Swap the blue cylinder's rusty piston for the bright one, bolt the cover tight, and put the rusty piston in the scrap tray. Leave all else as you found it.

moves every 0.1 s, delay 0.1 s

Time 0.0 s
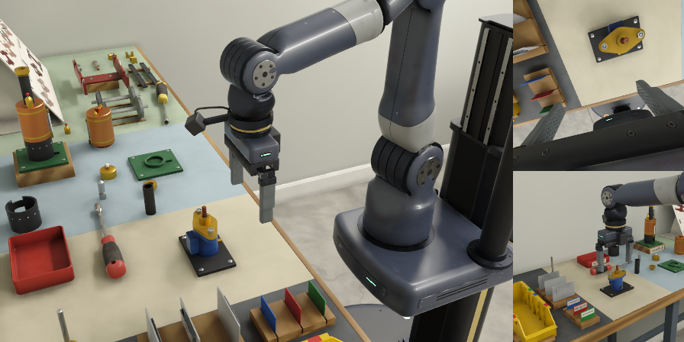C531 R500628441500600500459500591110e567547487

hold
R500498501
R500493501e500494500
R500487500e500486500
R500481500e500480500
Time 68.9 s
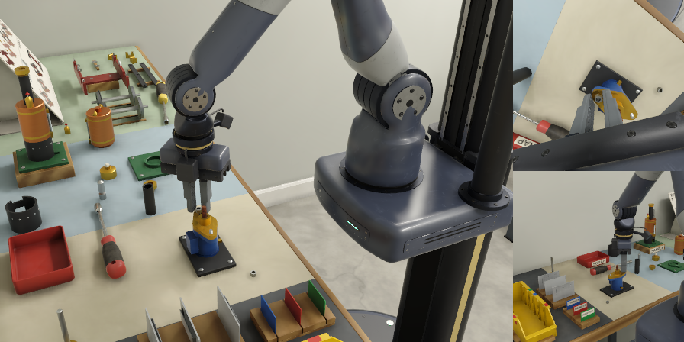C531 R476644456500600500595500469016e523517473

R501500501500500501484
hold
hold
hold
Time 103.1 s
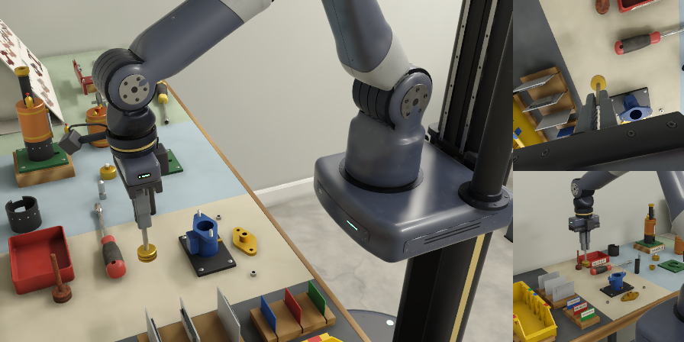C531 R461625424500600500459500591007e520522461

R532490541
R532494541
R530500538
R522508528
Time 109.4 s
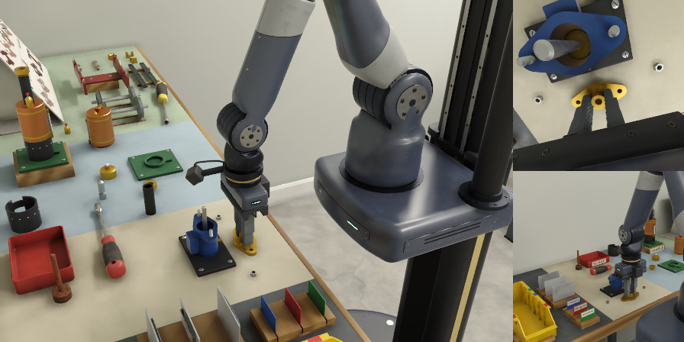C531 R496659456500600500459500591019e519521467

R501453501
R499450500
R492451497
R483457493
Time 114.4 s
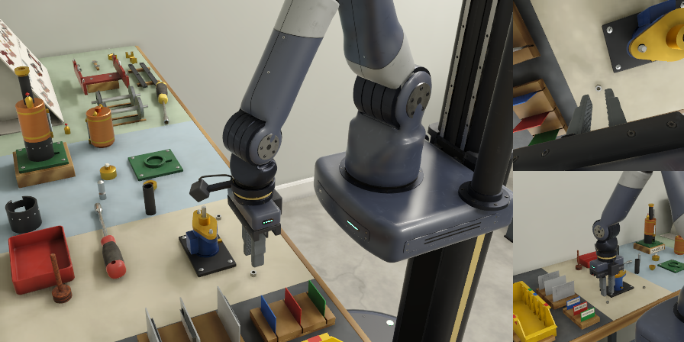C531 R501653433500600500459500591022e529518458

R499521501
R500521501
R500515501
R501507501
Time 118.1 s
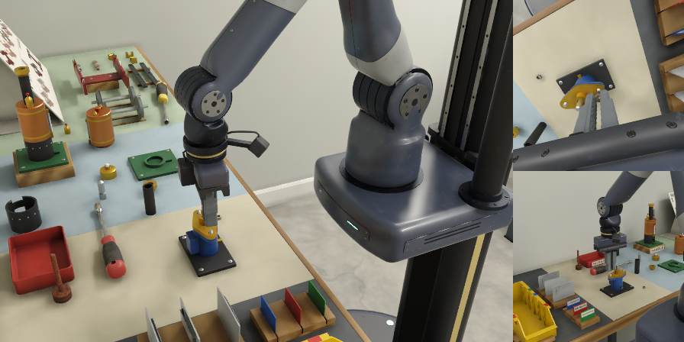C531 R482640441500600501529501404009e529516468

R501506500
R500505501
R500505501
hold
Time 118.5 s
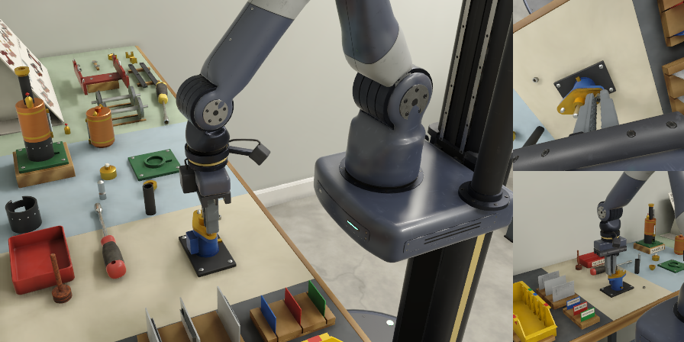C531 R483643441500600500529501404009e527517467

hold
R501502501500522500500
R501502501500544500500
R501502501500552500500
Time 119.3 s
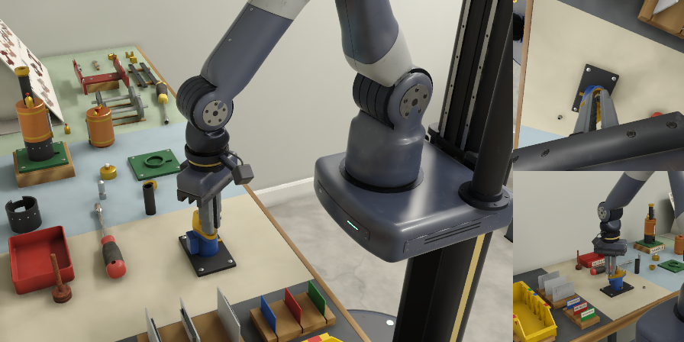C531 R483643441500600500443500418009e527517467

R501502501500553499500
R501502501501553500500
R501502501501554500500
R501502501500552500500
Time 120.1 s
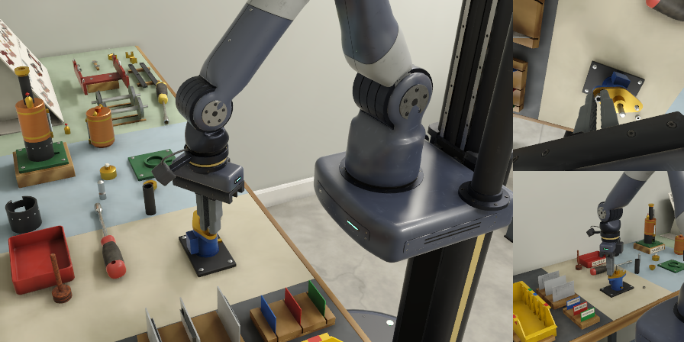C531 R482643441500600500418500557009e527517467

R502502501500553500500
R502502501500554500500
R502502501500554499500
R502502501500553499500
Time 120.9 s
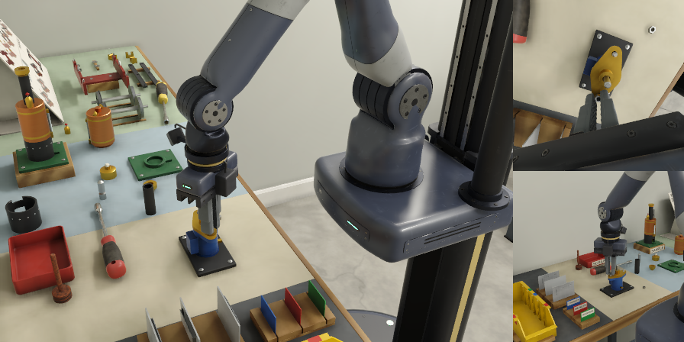C531 R482643441499600500558501582009e527517467

R502502500500553500500
R502502500500553500500
R501502500500554500500
R501502500500553500500
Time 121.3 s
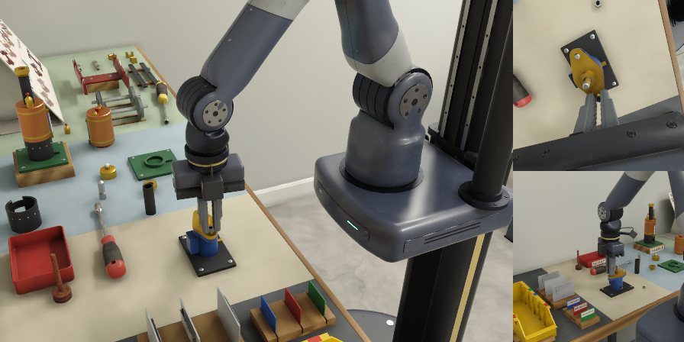C531 R482643441499600500599501517009e527517467

R501502500500553500500
R501502500500553500500
R501502500500550500510
R501502500500531500507
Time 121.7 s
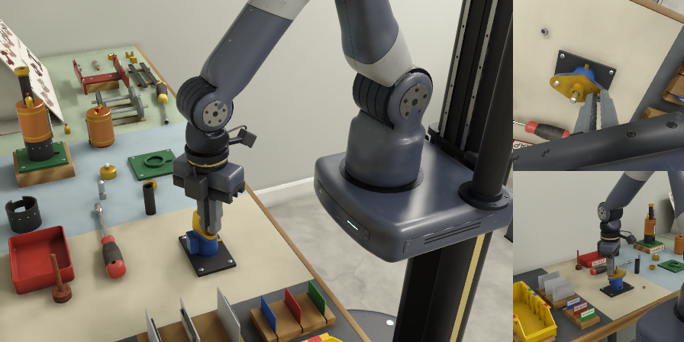C531 R482643441500600500581501442009e527517467

R501501500500511500500
R500500501500502500500
R500499501500497500500
R500499501500478500500
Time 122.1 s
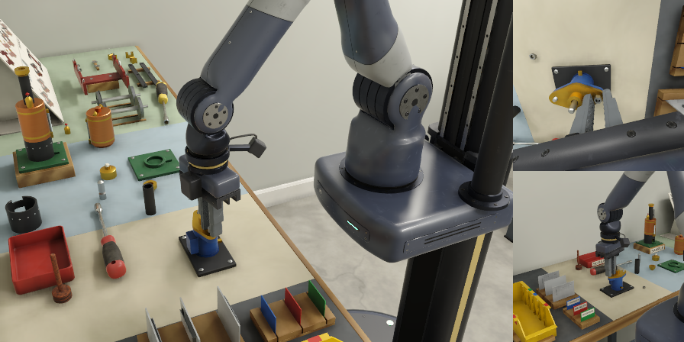C531 R483644441500600500562500422016e526517466

R500499500499457500500
R500500500499447500500
R500500501500446500500
R501500501500447500500
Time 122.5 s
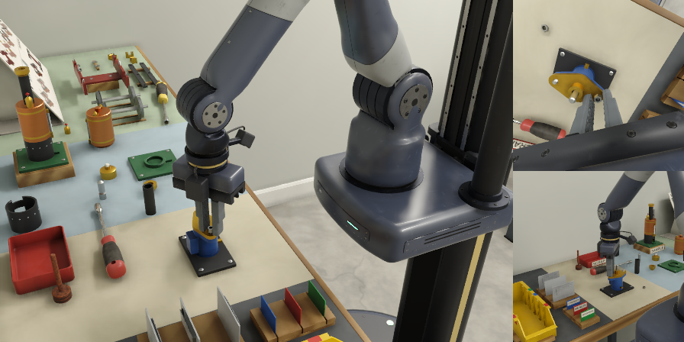C531 R483644441500600500593500464016e526517466

R501499501500447500500
R500499501500447500500
R500499501500445499500
R500500500500446499500
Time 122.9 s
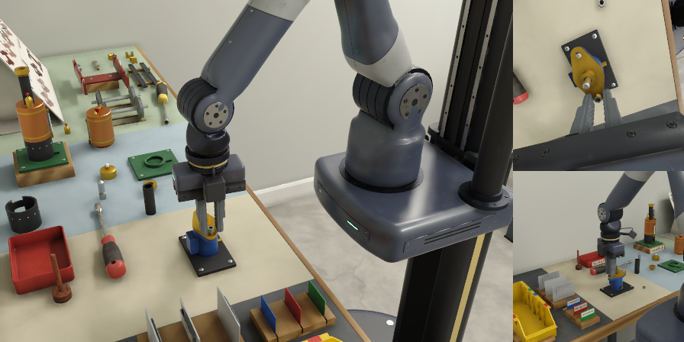C531 R483644441499600500591501541016e527517466

R501500500499446500500
R501500501499447500500
R500499501500446500500
R500499501500446500500
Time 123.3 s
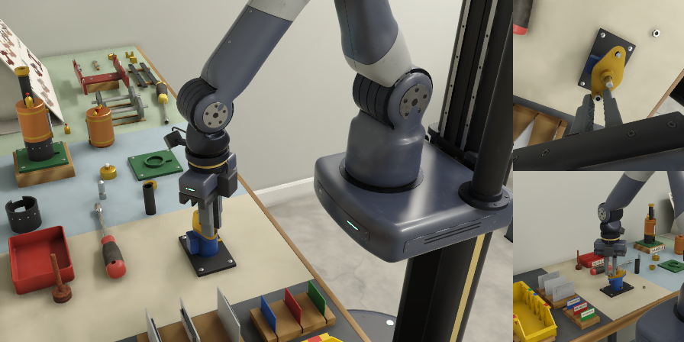C531 R483644441500600500533500594016e526517467

R500500500500446500500
R500500501500446500500
R501499501500446499500
R501499501500447499500
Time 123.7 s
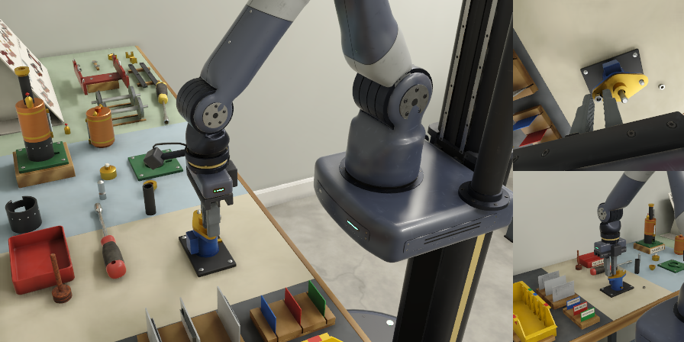C531 R483644441500600500454500589016e526517466

R500500500499446500500
R500500500499447500500
R500499501500447500500
R500499501500447500500
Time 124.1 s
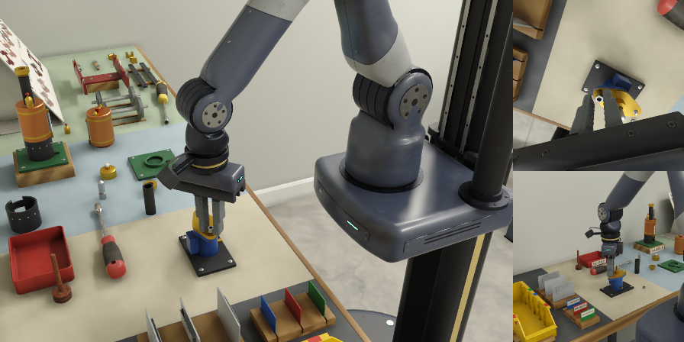C531 R483644441500600500404500529016e526517466

R500499501500446500500
R501500501500446500500
R501500500499446500500
R500500500499446500500
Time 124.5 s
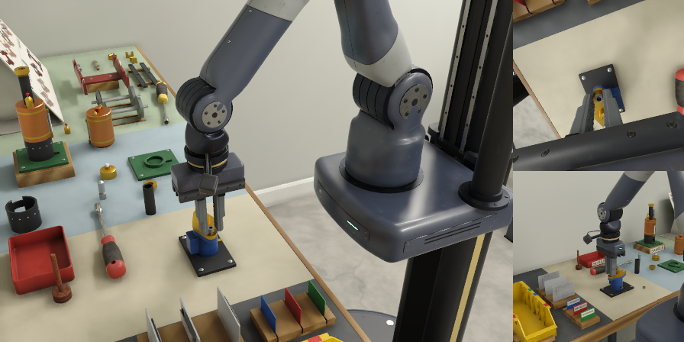C531 R483643441500600500413500451016e526517466

R500499501500450500500
R500499501500469500500
R500499501500488500500
hold
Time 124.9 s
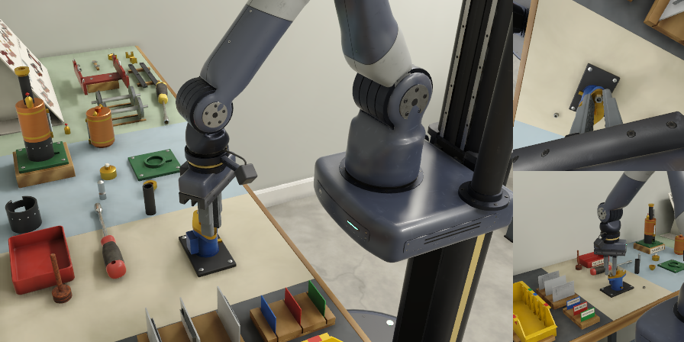C531 R483643441500600500462500408016e527517466

R501500501500500500484
hold
hold
hold
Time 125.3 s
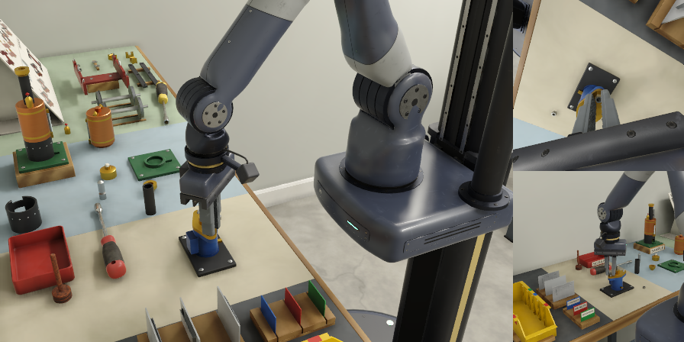C531 R483643441500600500464500407010e526517466

hold
hold
R501500501500523500500
R501500501500545500500
R501500501500554500500
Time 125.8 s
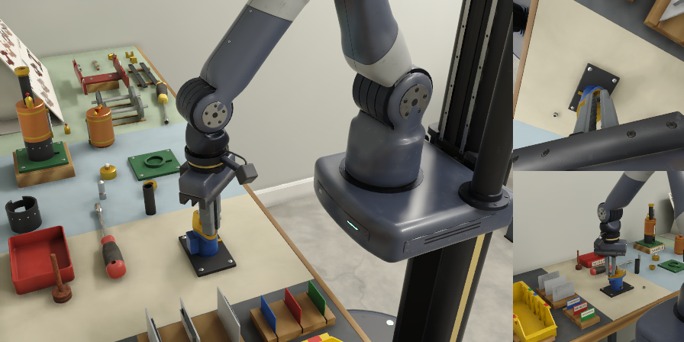C531 R483643441500600500452500412009e526517466

R501500501500553500500
R501500501501553500500
R501500501501554499500
R501500502500554499500
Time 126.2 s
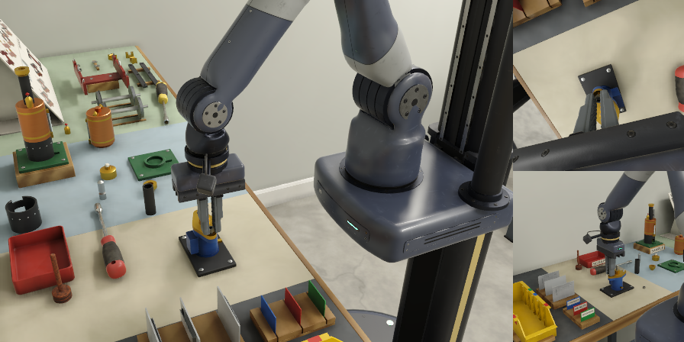C531 R482644441500600500404500474009e527517466

R501500502500554500500
R501500502500554500500
R502500501500554500500
R502500501501554500500
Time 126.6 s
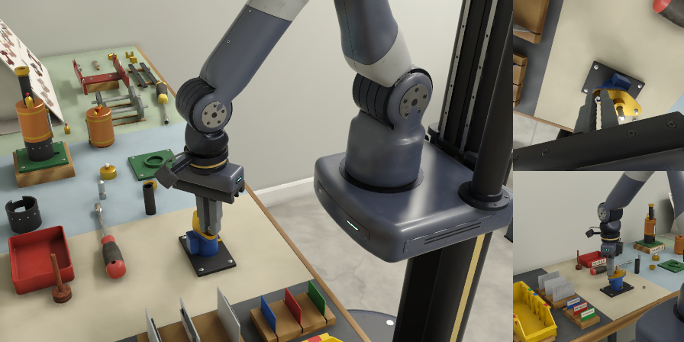C531 R482644441500600500414500551009e526517467

R502500501500553499500
R502500501500553499500
R502500501500554500500
R502500501500554500500
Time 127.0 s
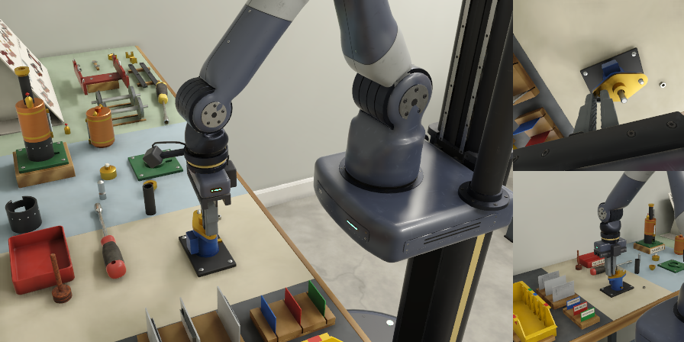C531 R482644441500600500477500597009e526517467

R502500501500554499500
R502500501500554499500
R502500500500554500500
R502500500500553500500
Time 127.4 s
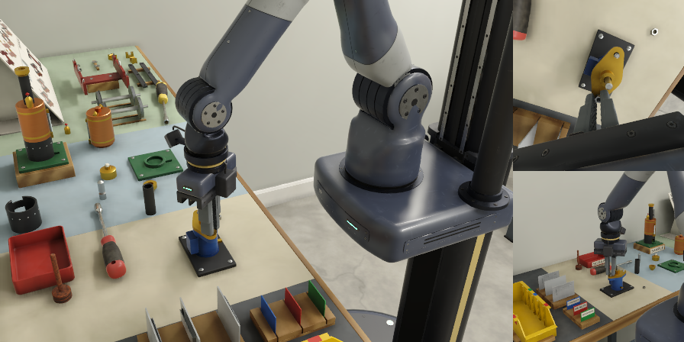C531 R482644441500600500555500584009e526517467

R502500500500554500500
R502500500500555500500
R502500500500554500500
R501500500500553500500
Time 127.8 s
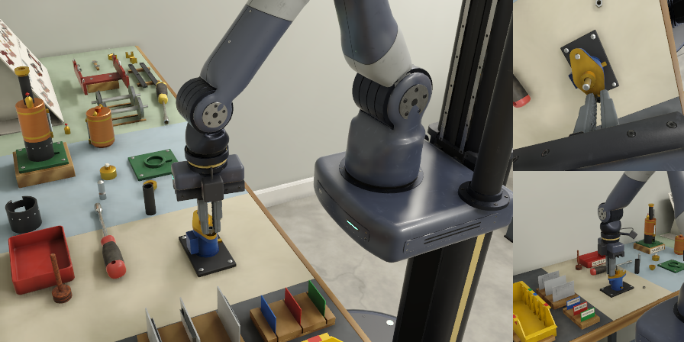C531 R482644441499600500598501518009e526517466

R501500500500554500500
R501500500500553500500
R501500500500549500510
R501499500500531500507
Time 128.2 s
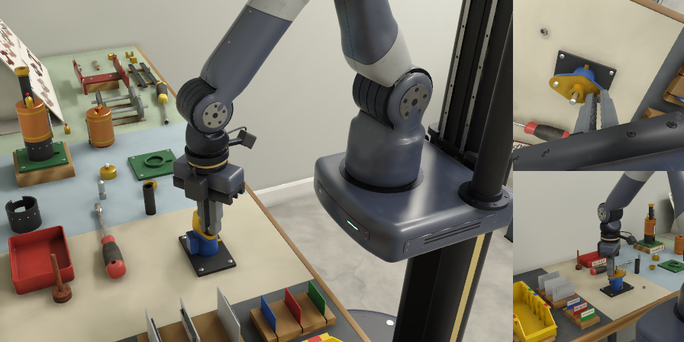C531 R483644441500600500581500442009e526517466

R501499500500511500500
hold
R500500501500496500500
R500500501500478500500
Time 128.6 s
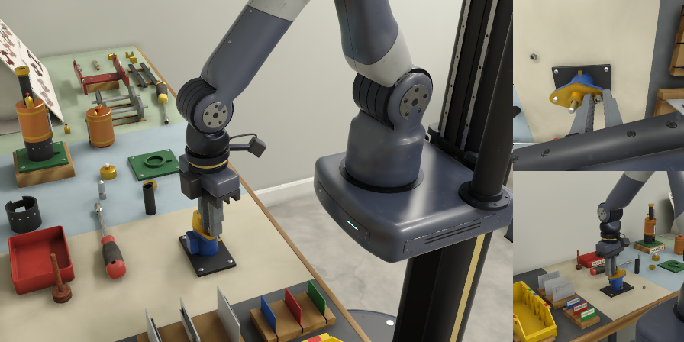C531 R483644441500600500562500422016e527517466

R500500501500458500500
R500499500499448500500
R500499500499446500500
R500500501500446500500
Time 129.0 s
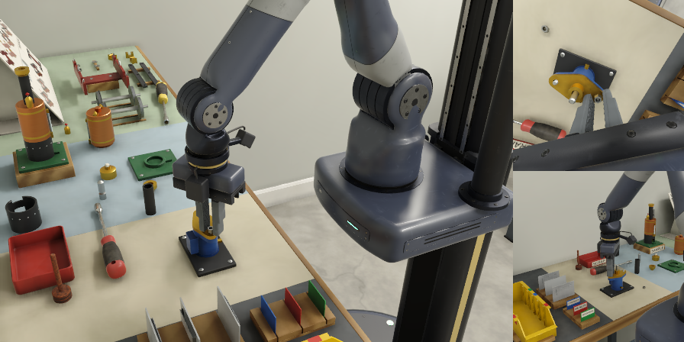C531 R483644441500600500593500463016e526517466

R501500501500446500500
R501499501500447500500
R500499501500447500500
R500500500500446499500
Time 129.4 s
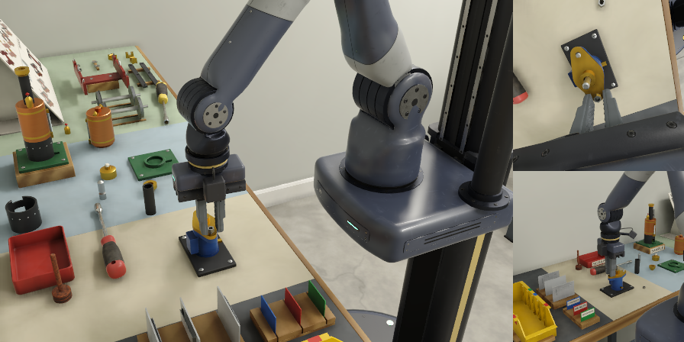C531 R483644441500600500591500541016e527517466

R500500500500446499500
R500500501499446500500
R500499501499447500500
R501499501500446500500
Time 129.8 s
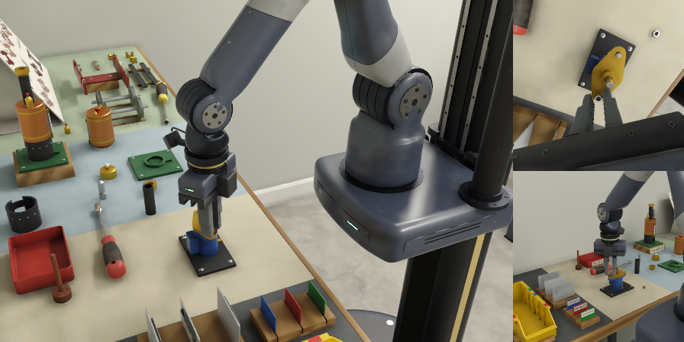C531 R483644441500600500533500594016e526517466

R501500500500447500500
R500500501500447500500
R500499501500447500500
R500499501500447499500
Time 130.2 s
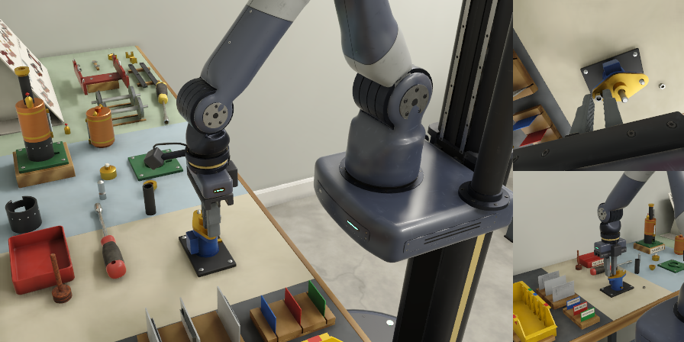C531 R483644441500600500454500589016e526517466

R501500500500446499500
R500500500499446500500
R500500501499446500500
R500499501500447500500
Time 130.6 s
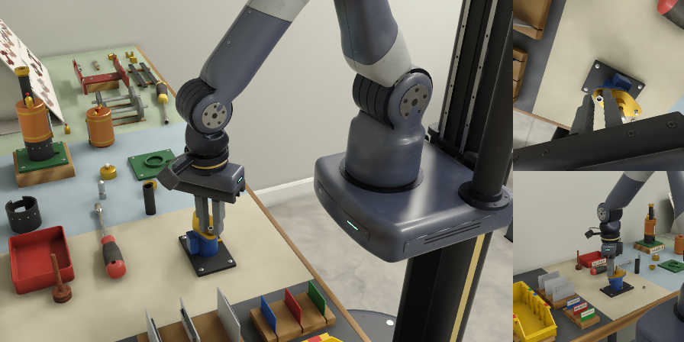C531 R483644441500600500404500529016e526517466

R501499501500447500500
R501499501500446500500
R500500501499446500500
R500500500499446500500
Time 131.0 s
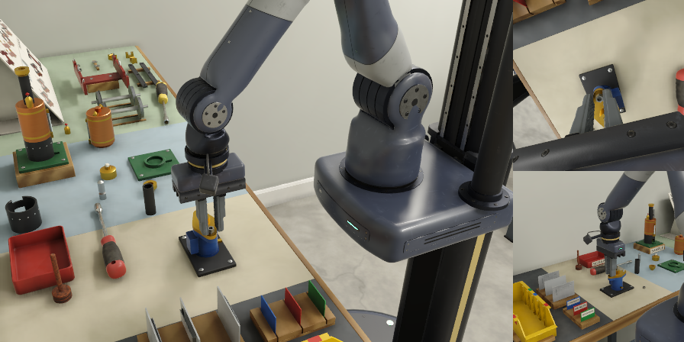C531 R483644441500600500413500451016e526517466

R500500501500451500500
R500499501500469500500
R500499500500489500500
hold
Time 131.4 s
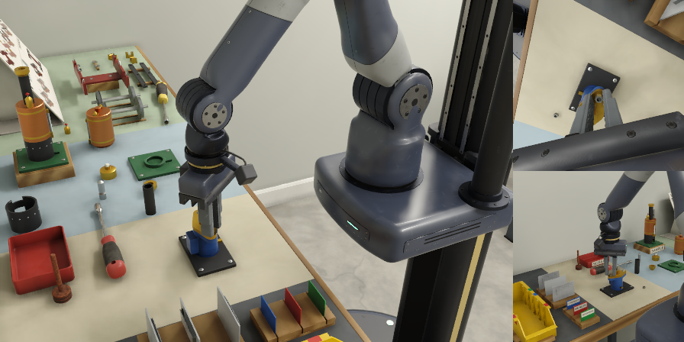C531 R483644441500600500462500408016e526517466

R501500501500500500484
hold
hold
hold
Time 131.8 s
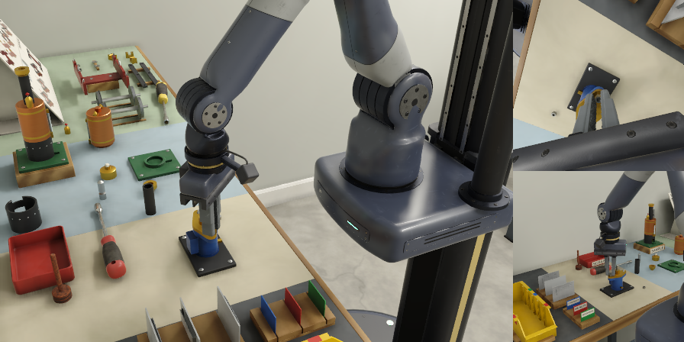C531 R483644441500600500463500407010e526517466

hold
hold
R501500501500522500500
R501500501500545500500
R501500501500553500500
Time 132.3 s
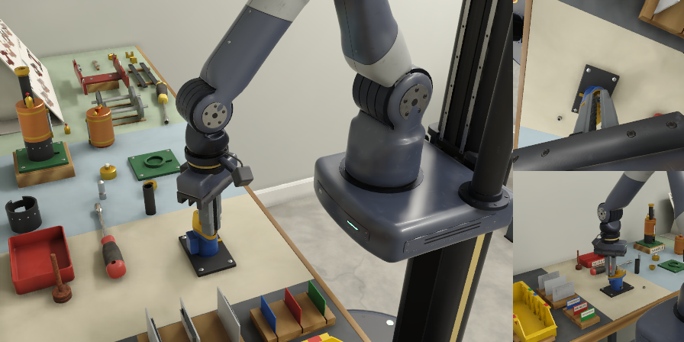C531 R483644441500600500444500417009e526517466

R501500501500554500500
R501500501501553500500
R501500501501554500500
R501500501500553500500
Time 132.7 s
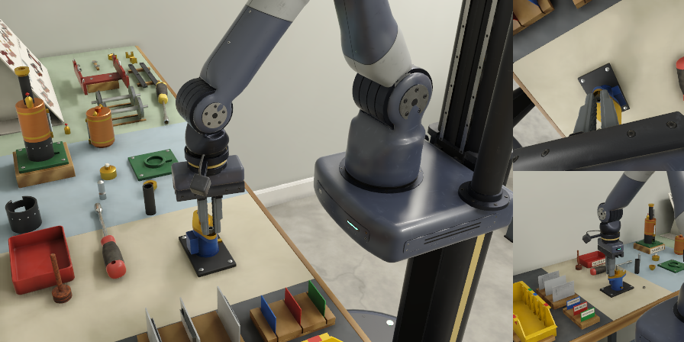C531 R482644441500600500401500483009e526517466

R501500501500554500500
R501500501500554500500
R502500501500554500500
R502500501500554500500
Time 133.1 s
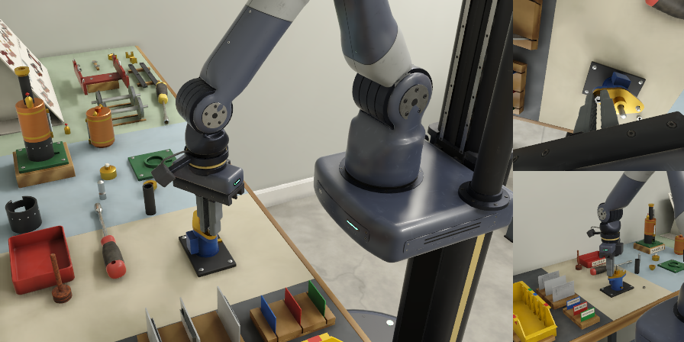C531 R482644441500600500419500559009e526517466

R502500501500554499500
R502500501500553499500
R502500501500554500500
R502500501500554500500
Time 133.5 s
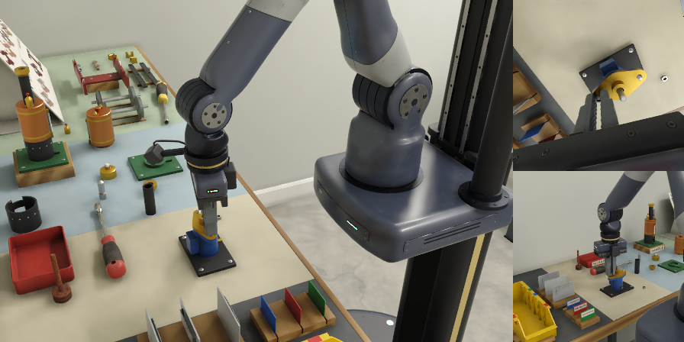C531 R482644441500600500488500599009e526517466

R502500501500553499500
R502500501500554499500
R502500500500554500500
R502500500500554500500
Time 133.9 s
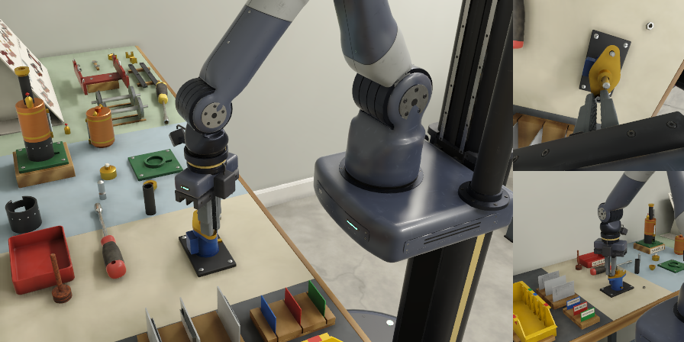C531 R482644441500600500563500578009e526517466

R502500500500554500500
R502500500500553500500
R502500500500554500500
R501500500500555500500
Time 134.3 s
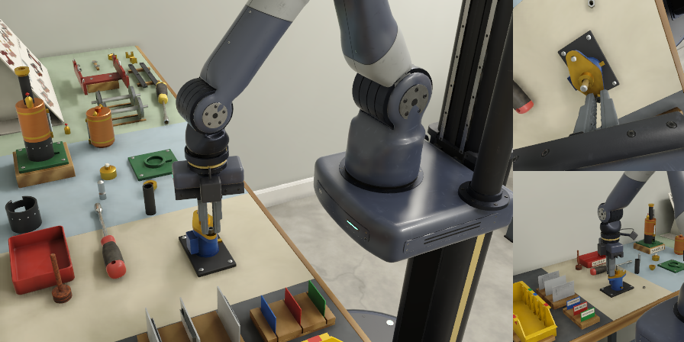C531 R482644441500600500600500508009e526517466

R501500500500553500500
R501500500500554500500
R501500500500550500510
R501500500500531500507
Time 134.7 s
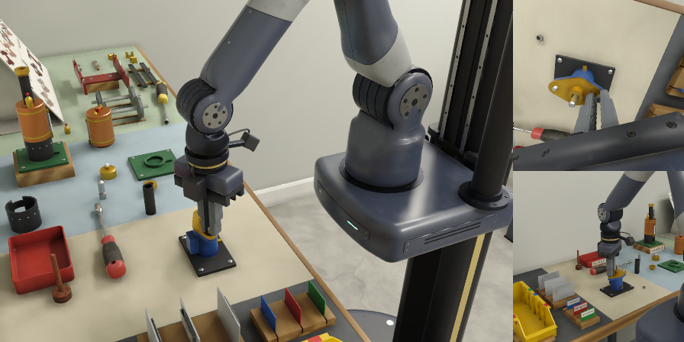C531 R483644441500600500576500435009e526517466

hold
hold
R500499501500496500500
R500499501500478500500
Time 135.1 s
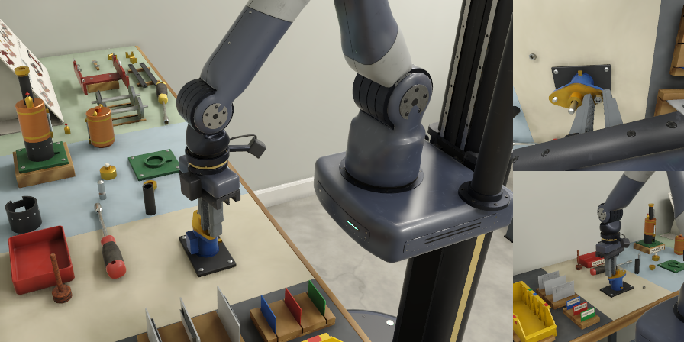C531 R483644441500600500563500422016e526517466

R500499501500458500500
R500499500499448500500
R500500500499446500500
R500500501500447500500
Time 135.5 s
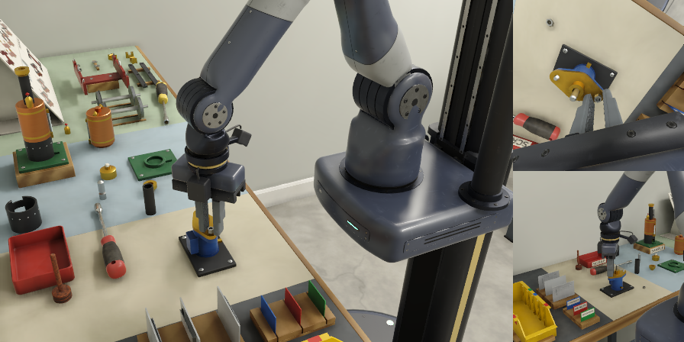C531 R483644441500600500596500473016e526517466

R501500501500446500500
R501499501500445500500
R500499501500446500500
R500500500500447499500
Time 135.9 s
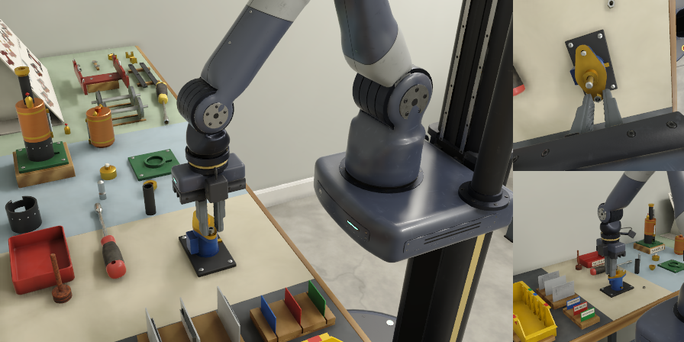C531 R483644441499600500586500551016e526517466

R500500500500446499500
R501500501499446500500
R501499501499446500500
R500499501500447500500
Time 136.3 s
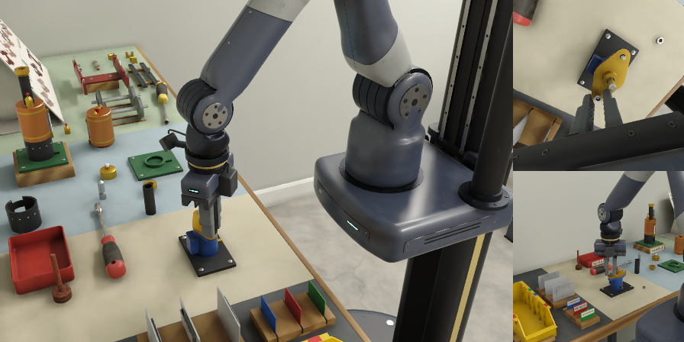C531 R483644441500600500523500597016e526517466

R500499500500446500500
R500500500500447500500
R500500501500447500500
R501500501500446500500
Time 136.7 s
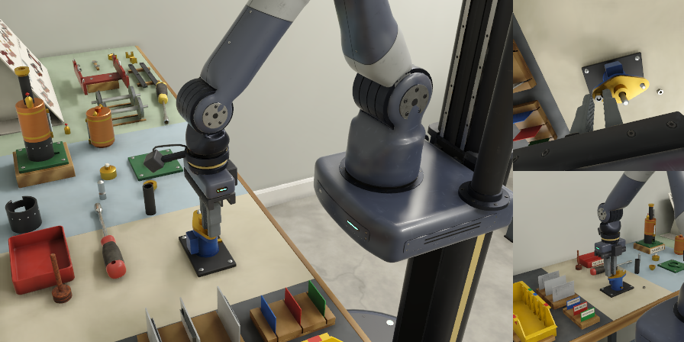C531 R483644441500600500446500584016e526517466

R501499501500446499500
R500499501500447499500
R500500501499446500500
R500500501499446500500
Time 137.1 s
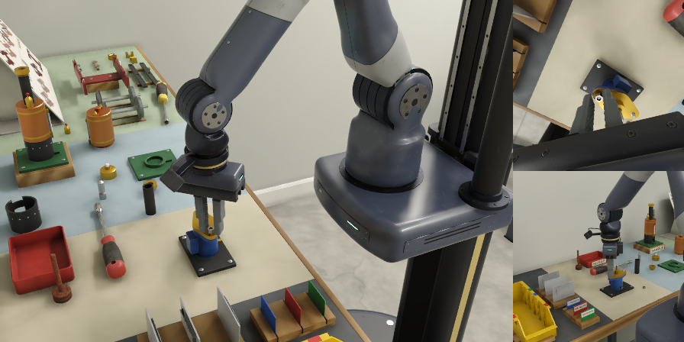C531 R483644441500600500402500519016e526517466

R500499500500447500500
R500499500500446500500
R501500501500447500500
R501500501499447500500
